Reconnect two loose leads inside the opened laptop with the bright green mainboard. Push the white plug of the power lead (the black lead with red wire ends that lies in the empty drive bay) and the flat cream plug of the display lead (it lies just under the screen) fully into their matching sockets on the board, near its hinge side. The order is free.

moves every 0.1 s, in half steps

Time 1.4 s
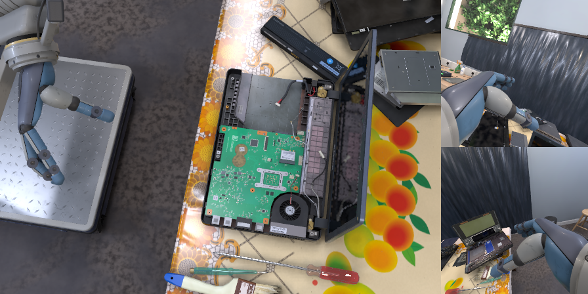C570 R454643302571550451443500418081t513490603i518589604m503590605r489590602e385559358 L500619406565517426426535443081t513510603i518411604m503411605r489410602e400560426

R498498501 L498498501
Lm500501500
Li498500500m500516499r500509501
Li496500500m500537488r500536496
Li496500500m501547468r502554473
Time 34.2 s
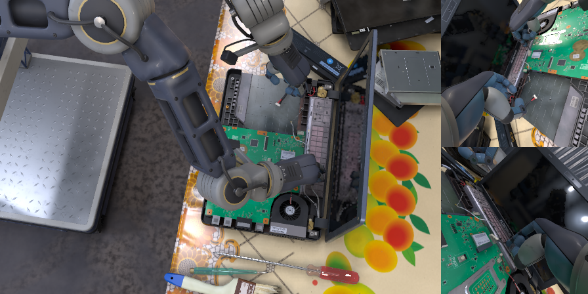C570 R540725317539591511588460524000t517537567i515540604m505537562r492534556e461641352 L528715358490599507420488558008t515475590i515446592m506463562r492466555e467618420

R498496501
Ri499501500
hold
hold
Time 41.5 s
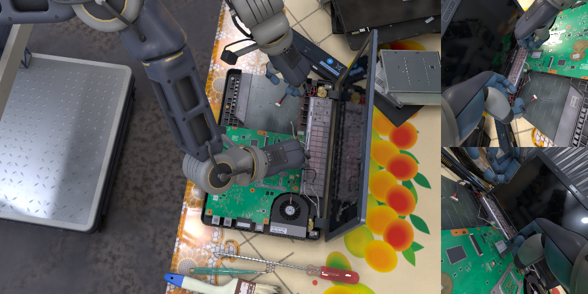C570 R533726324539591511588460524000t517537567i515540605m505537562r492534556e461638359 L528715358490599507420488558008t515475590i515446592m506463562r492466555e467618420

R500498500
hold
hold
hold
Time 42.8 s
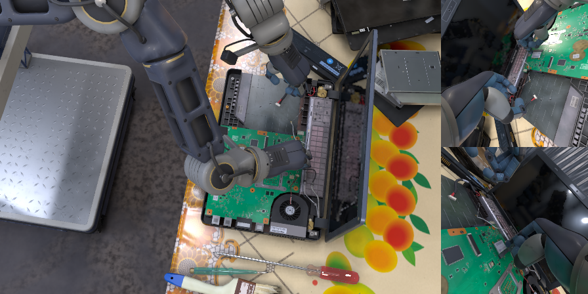C570 R534726324539591511588459524000t517537568i515538604m505537562r492534556e461638358 L528715358490599507420488558008t515475590i515446592m506463562r492466555e467618420

R496498500
R495496499i499504501
R493492497
R493492492i500502501
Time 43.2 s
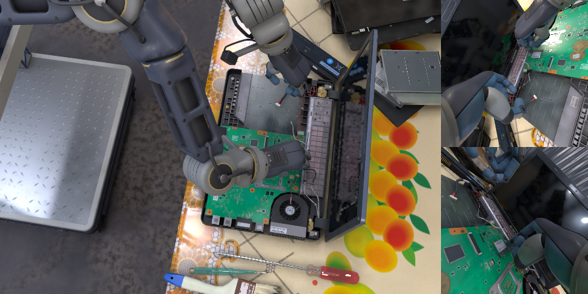C570 R533726324539591511588460524000t517537568i515538604m505537562r492534556e461638358 L528715358490599507420488558008t515475590i515446592m506463562r492466555e467618420

R494496490i500501500
R497502490i500501501
hold
R499500498
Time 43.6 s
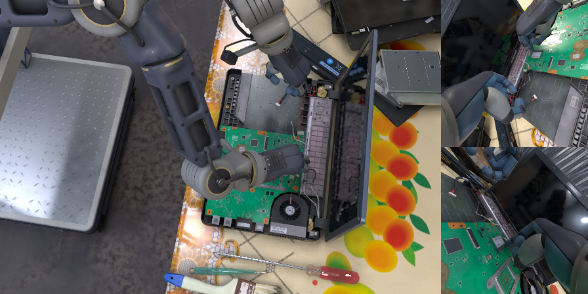C570 R533726322539591511588460524000t517537567i515540604m505537562r492534556e461638357 L528715358490599507420488558008t515475590i515446592m506463562r492466555e467618420

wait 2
R498498501
hold
R501498502
hold
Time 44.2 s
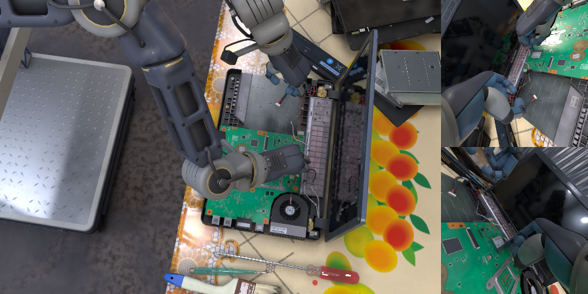C570 R533726322539591511588460524000t517537567i515538604m505537562r492534556e461638357 L528715358490599507420488558008t515475590i515446592m506463562r492466555e467618420

R501498502
hold
R501498502e500506504
R502498499e500508504
hold
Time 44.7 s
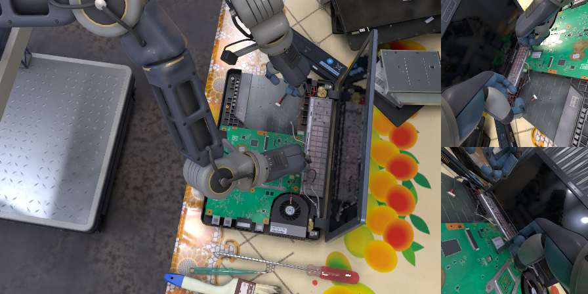C570 R534726322539591511588460524000t517537567i515538604m505537562r492534556e461639357 L528715358490599507420488558008t515475590i515446592m506463562r492466555e467618420

R500496500
R501498502
hold
hold
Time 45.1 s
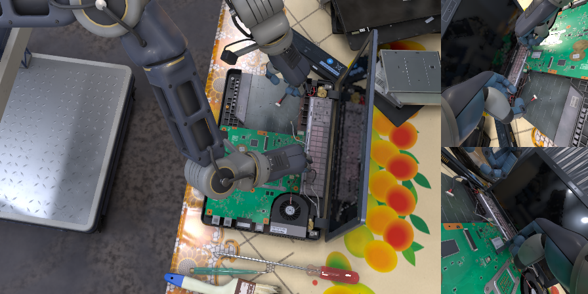C570 R534726322539591511588460524000t517537567i515538604m505537562r492534556e461639357 L528715358490599507420488558008t515475590i515446592m506463562r492466555e467618420

hold
hold
hold
R500498500
hold
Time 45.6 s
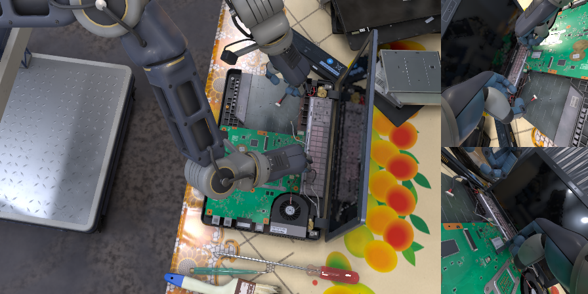C570 R534726322539591511588460524000t517537567i515538604m505537562r492534556e461639357 L528715358490599507420488558008t515475590i515446592m506463562r492466555e467618420

R501498502
hold
hold
hold
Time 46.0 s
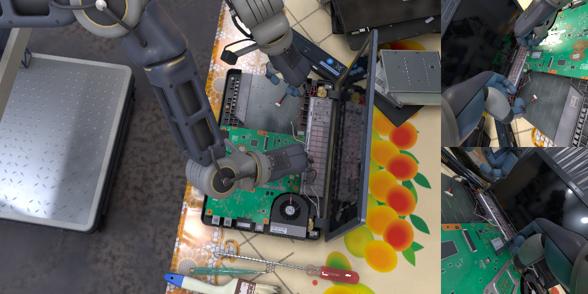C570 R535726322539591511588460524000t517537567i515538604m505537562r492534556e461639357 L528715358490599507420488558008t515475590i515446592m506463562r492466555e467618420

hold
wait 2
R499498498
hold
R498498497
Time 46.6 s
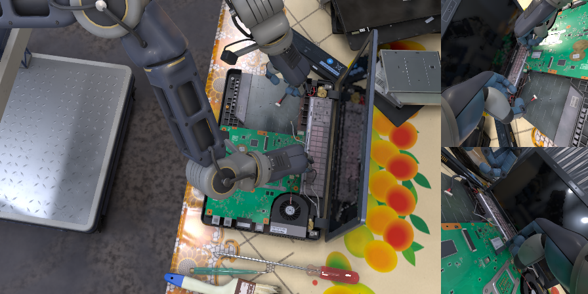C570 R535726322539591511588460524000t517537567i515538604m505537562r492534556e461639357 L528715358490599507420488558008t515475590i515446592m506463562r492466555e467618420

hold
hold
hold
Lt503499501i499497502m500500501
Lt521489502i499483507m499501513r500501506
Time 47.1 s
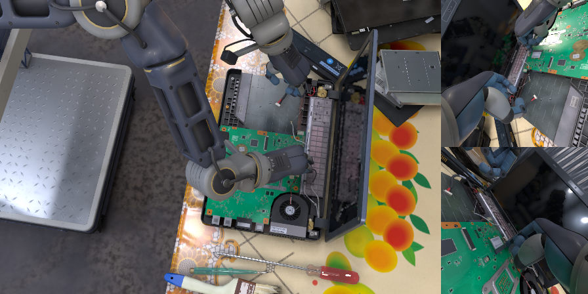C570 R535726322539591511588460524000t517537567i515538604m505537562r492534556e461640357 L528715358490599507420488558008t516474591i515444593m506464563r492466555e467618420

Lt535474496i501461506m498476538r499493528
Lt537460484i503447495m498432537r496459545
Lt520453474i508452484m499414513r494421528
Lt497459473m500433490r495422501
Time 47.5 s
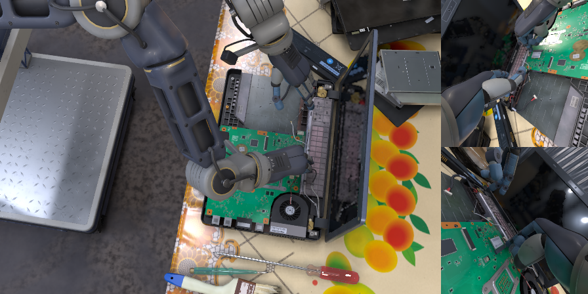C570 R535726322539591511588460524000t517537567i515538604m505537562r492534556e461640357 L528715358490599507420488558029t559431574i519386589m503392601r487412602e467618420

Lt489474483i505489490r497452484
Lt490490494i501500500m500493494
Lt497505504i495518515m500518510r500503502
Lt495519510i492544523m500560511r502540514
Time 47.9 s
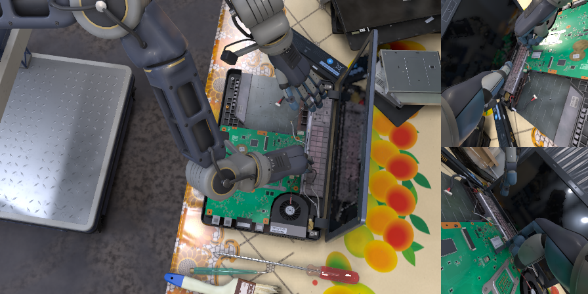C570 R535726322539591511588460524000t517537567i515538604m505537562r492534556e461640357 L528715358490599507420488558015t547417566i519391593m503387598r485387590e467618420

Lt487530510i493566518m501578487r505575497
Lt476538502i498560507m502564464r506571469
Lt477530497i501537498m503531464r504543458
Lt483521495i501515497
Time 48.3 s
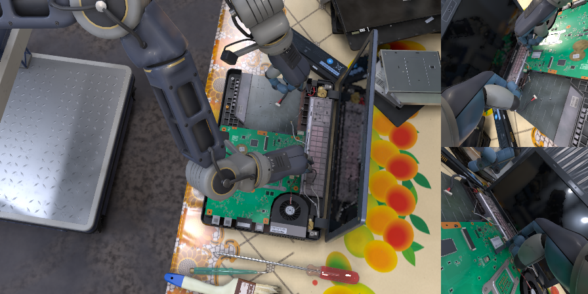C570 R535726322539591511588460524000t517537567i515538604m505537562r492534556e461640357 L528715358490599507420488558000t525455571i514456606m505462569r491466564e467618420

Li500506498m500502494r500502491
Lt497503498i500503499m500500495r500500495
L499498498502500496500t499501499m500500496
L500498496502498492500t499501499
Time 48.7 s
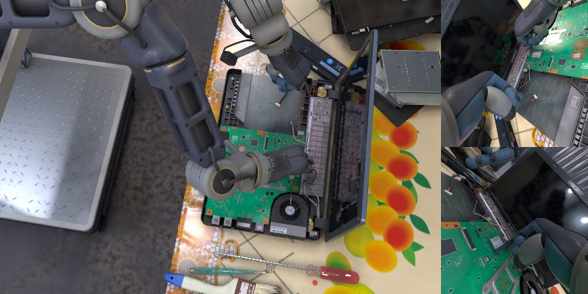C570 R535726322539591511588460524000t517537567i515538604m505537562r492534556e461640357 L528715358492599508419489558000t519462569i514460605m505463563r491466557e467618420

L498498492502496487500
L498498492501496486500t499501499
L499496491501496483500e476472433
L500496493502494485500e473476432
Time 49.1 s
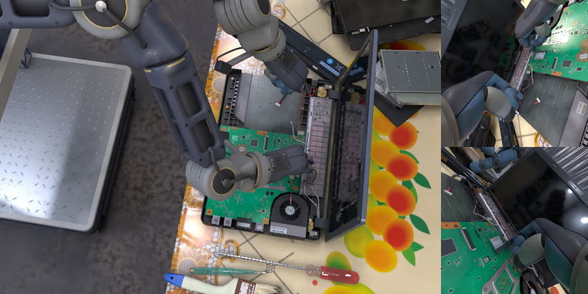C570 R535726322539591511588460524000t517537567i515538604m505537562r492534556e461639357 L529715356503600509417497555000t518463568i514460605m505463562r491466556e463611408

L495498491502494485500e485490460
L496498489504492479500
L500496484502492473500
L502494480502492468500
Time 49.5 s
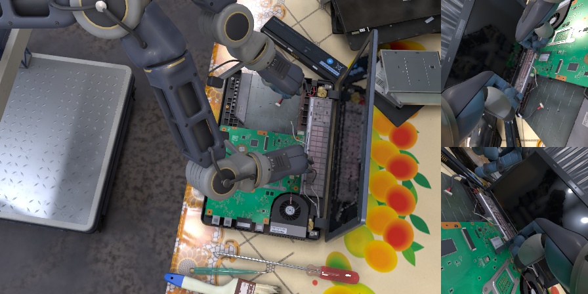C570 R535726322539591511588460524000t517537567i515538604m505537562r492534556e461640357 L529715354518598511414510551000t518463568i514460605m505463562r491466556e462611406

L501496478503490466500
L501498478503490466500
L500498477503492466500
L501500478499496468500
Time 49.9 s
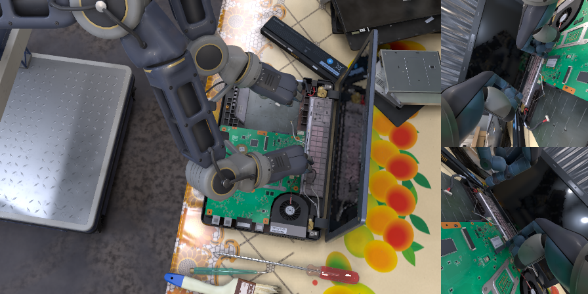C570 R535726322539591511588460524000t517537567i515538604m505537562r492534556e461639357 L530714349541590515416530546000t518463568i514460605m505463562r491466556e464617403

L501502478493500474500
L504506479487510482500
L505508478483518487500
L508510481479522489500e523540542
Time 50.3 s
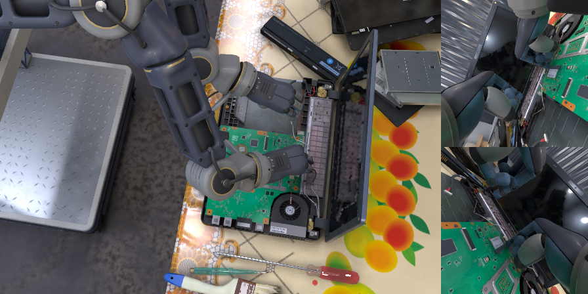C570 R535726322539591511588460524000t517537567i515538604m505537562r492534556e461639357 L532716344553585502425545548000t518463568i514460605m505463562r491466556e466623403

L508510481476526491500
L508510481477528493500
L506510480478528495500
L508512479479528496500
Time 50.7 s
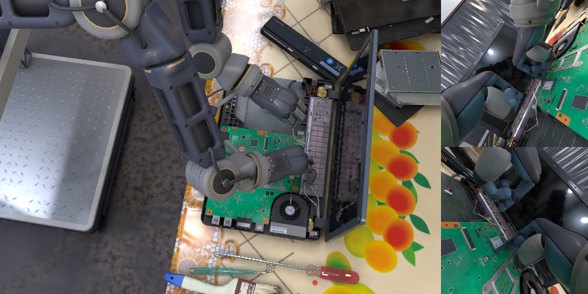C570 R535726322539591511588460524000t517537567i515538604m505537562r492534556e461639357 L534718338554581477438557554000t518463568i514460605m505463562r491466556e470632412

L509512480484530500500
L507512477487532505500
L507514477490534506500
L507514477491534508500
